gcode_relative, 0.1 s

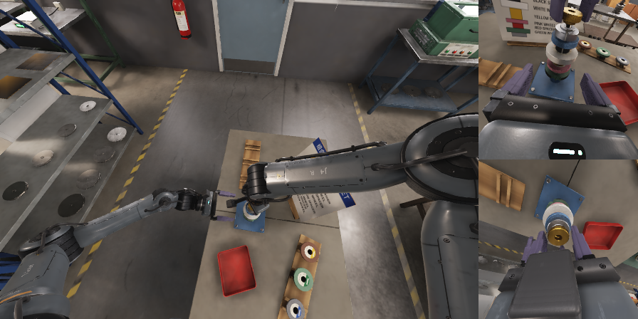R 384 -15 213, 0 0 -100, -78 -63 0, 50. L 377 76 139, 12 -93 -34, -99 -13 0, 94. Base. Camera 225 12 859, 48 9 -87, 19 -98 0

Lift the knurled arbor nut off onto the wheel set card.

T1 G91 G1 X0.0 Y0.0 Z0.0 A0.0 B0.0 C-12.7 S49.8
